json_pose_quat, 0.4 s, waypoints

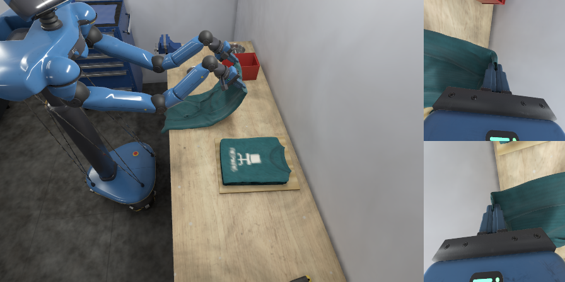R 834 -114 1171, 76 -2 -65, -65 1 -76, 4. L 843 103 1168, 76 -2 -65, 65 -2 76, 5. Base. Camera 527 -1018 1991, 10 57 -81, 99 -14 3
{"right": {"position": [0.834, -0.114, 1.171], "rotation": [0.291, -0.634, 0.650, -0.300], "gripper": 0.004}, "left": {"position": [0.843, 0.103, 1.168], "rotation": [0.300, 0.651, 0.632, 0.294], "gripper": 0.005}, "base": [0.000, 0.000, 0.000]}

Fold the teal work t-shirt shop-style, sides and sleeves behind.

{"right": {"position": [0.832, -0.115, 1.173], "rotation": [0.292, -0.634, 0.650, -0.300], "gripper": 0.000}, "left": {"position": [0.841, 0.102, 1.169], "gripper": 0.000}, "base": [-0.001, 0.000, 0.000]}
